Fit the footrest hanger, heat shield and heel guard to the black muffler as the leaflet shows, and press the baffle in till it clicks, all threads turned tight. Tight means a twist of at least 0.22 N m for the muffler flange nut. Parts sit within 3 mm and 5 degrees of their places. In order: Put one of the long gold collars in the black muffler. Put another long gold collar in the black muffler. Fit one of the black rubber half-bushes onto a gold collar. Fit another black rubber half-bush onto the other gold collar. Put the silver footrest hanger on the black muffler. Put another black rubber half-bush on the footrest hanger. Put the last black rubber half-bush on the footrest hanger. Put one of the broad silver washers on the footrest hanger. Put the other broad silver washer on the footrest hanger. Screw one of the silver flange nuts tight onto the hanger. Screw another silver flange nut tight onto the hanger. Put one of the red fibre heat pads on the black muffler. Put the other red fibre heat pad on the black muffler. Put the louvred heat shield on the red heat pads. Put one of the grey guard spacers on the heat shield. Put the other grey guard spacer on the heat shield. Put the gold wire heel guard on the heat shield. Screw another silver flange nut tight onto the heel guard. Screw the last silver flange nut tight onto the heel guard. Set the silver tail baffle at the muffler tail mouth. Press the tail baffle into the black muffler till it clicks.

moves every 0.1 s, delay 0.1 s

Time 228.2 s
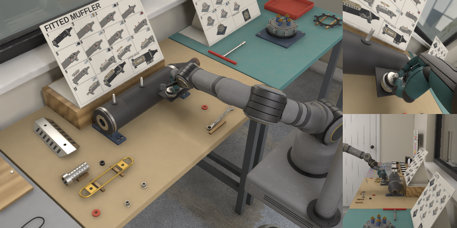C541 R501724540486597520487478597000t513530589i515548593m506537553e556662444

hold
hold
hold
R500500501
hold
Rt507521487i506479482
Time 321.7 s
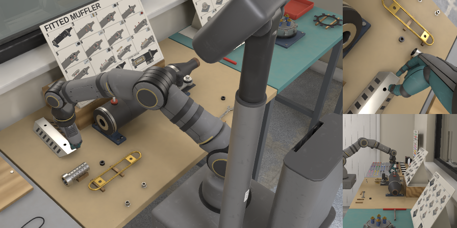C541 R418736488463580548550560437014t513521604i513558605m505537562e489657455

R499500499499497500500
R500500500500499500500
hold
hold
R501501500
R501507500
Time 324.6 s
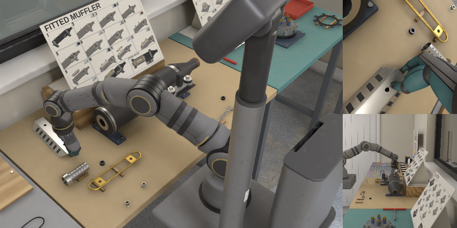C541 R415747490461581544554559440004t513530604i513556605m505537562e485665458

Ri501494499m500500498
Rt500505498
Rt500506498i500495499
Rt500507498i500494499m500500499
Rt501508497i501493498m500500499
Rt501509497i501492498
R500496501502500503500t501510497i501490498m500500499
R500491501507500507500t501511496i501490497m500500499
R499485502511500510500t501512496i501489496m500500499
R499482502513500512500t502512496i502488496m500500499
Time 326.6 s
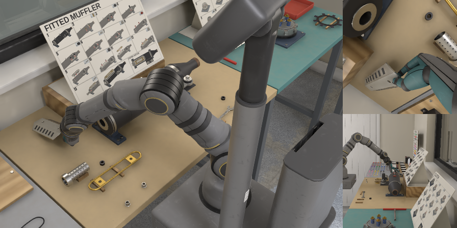C541 R412728494435526571518596481000t513537603i514547603m506537556e494647436

R500457501512500511500
R500448501508500508500t503524487i502481490
R500442501505501505500
R500440501t504526485i503480489m500500499
R501440502
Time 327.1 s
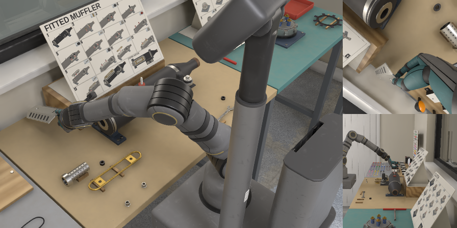C541 R411709494433505574504600496000t513536603i514546603m506537556e500643426

R501440502t504528484i504479489
R504440500501501500500t505528483i505478488
R510442498501504500500t505529482i505477487
R521449495501508501500
R533461492502513502500t505530481i505476486m500501499
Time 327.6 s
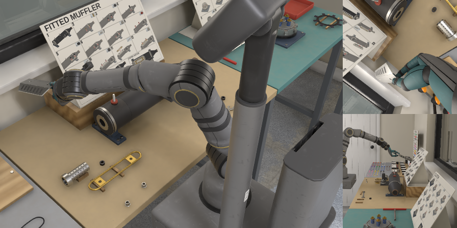C541 R413682494434504575503600497000t513537603i514546603m506537555e512636431

R542475489502517502500t505531480i505475485
R547488488503520502500t506532479i506474484
R548496488503521502500t506533478m500500499
R548500488504521502500t506533477i506473483
R545501489504520501500
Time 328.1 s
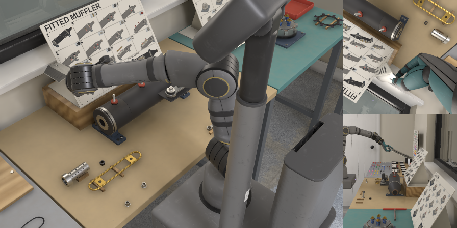C541 R432671489455501589501600499000t514537603i514546603m506538554e526631434

R542503492504520501500
R535507496504520501500
R528511501504521501500
R518515507504521500500
R509519513504520500500
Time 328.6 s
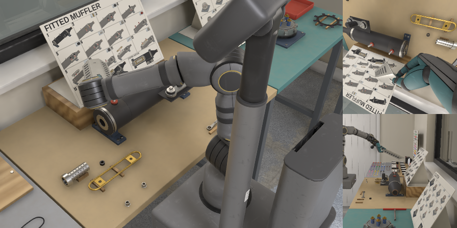C541 R450673486484495599500600505000t514537603i514546603m506538553e531631436

R502522518503520500500e460510475
R496525522503520500500
R492525523504520500500
R491526525504519500500
R491527526504519499500
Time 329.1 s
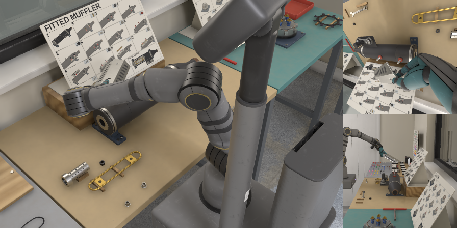C541 R452682493516490598502599510000t514537603i514546603m506538553e512636426

R491527526503519499500
R491527526503519499500
R492527526504518499500
R492527527504518498500
R492527527504518498500
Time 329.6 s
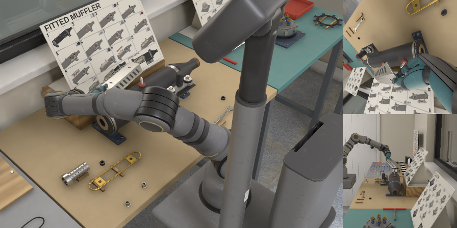C541 R449694504545484588508599514000t514537603i514546603m506538553e489652427

R493525525503517498500
R494522522503515498500
R496516517502511498500
R498509510501506499500
hold
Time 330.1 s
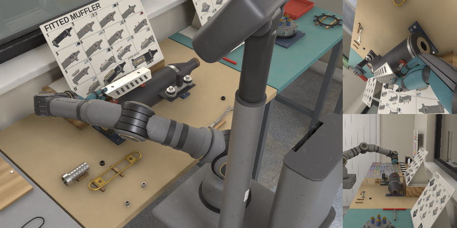C541 R446705514565479573515598515000t514537603i514546603m506538553e477673441

hold
hold
R504500499
R508502498
R508502497
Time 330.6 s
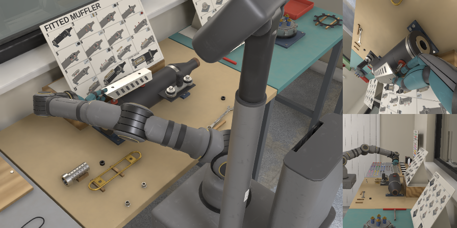C541 R446706515566479572515598515000t514537603i514546603m506538553e476675442

hold
hold
R501499501
hold
hold
hold
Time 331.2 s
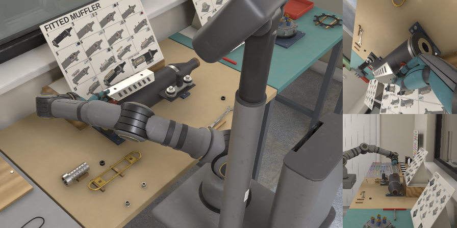C541 R448707514566479572515598515000t514537603i514546603m506538553e477673440

R501501500
R501503500
R501504500
R501504501
R501503501
R501503501
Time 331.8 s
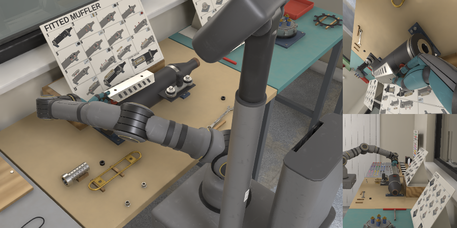C541 R448708514566479572515598515000t514537603i514546603m506538553e476673440

R500503500
R500503500
R500503500
R501502500
hold
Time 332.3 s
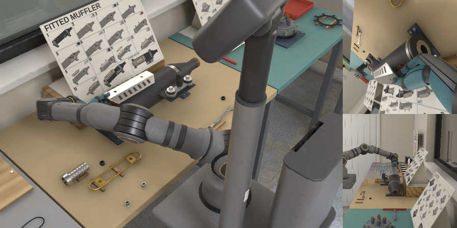C541 R448710514566479572515598515000t514537603i514546603m506538553e476674440

R501500501
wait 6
R502498502
R503498503
R502499503
R501501502
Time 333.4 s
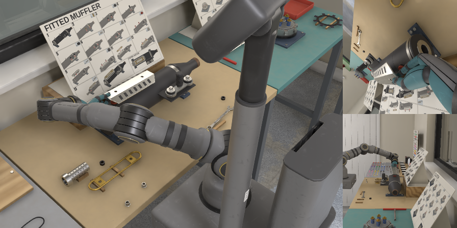C541 R448710514566478572515598515000t514537603i514546603m506538553e476674440

R500502501
hold
hold
R501500500
R502500499
R502500499
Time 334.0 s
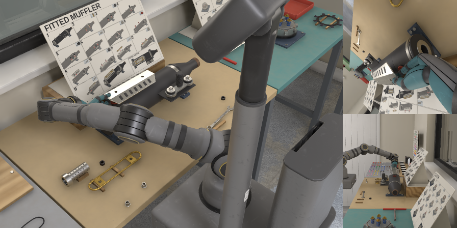C541 R448711514566478572515598515000t514537603i514546603m506538553e476674441

hold
R501501500
R500501501
R499502501t505533477
hold
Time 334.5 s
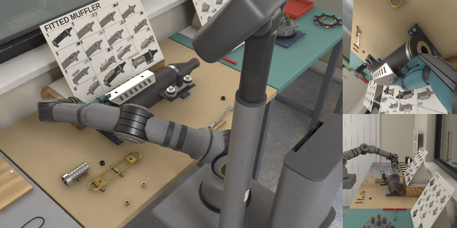C541 R448711514566478572515598515000t514537603i514546603m506538553e476674440

hold
hold
R501498501
R500498501
R500499501
R499501501
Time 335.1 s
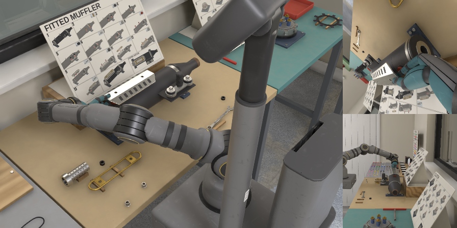C541 R448711514566478572515598515000t514537603i514546603m506538553e476674441

hold
R500501501
R501501500
R502501499
hold
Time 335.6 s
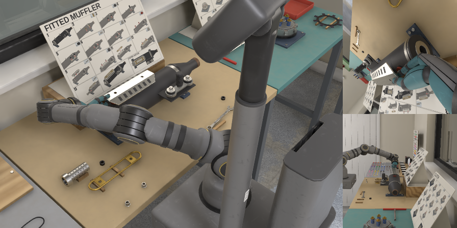C541 R448712514566478572515598515000t514537603i514546603m506538553e476675441

R502500499
hold
R501501500
R500501501
R499501501
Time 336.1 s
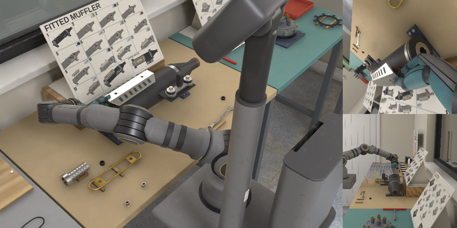C541 R448712513566478572515598515000t514537603i514546603m506538553e476675440

hold
hold
R501500501
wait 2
R501493502500501500500
R500487504500502499500
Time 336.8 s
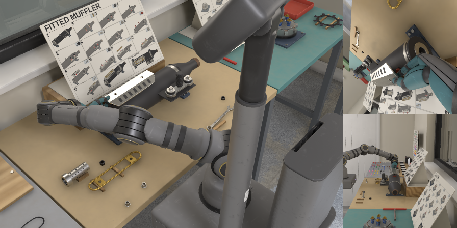C541 R448713513566478572515598515000t514537603i514546603m506538553e476675441

R498482506500504499500
R496483508500505499500
R497488506500504499500
hold
hold
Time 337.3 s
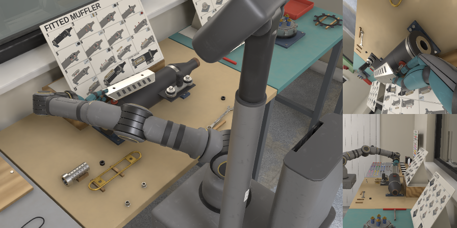C541 R446707515570478568517598514000t514537603i514546603m506538553e475678446

hold
hold
R500503501
R499506502
R499507502
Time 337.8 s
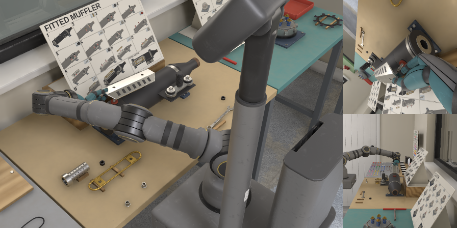C541 R446707516570478568517598514000t514537603i514546603m506538553e475679446

R500505501
R501503500
R501503500
R501503500
R501503501
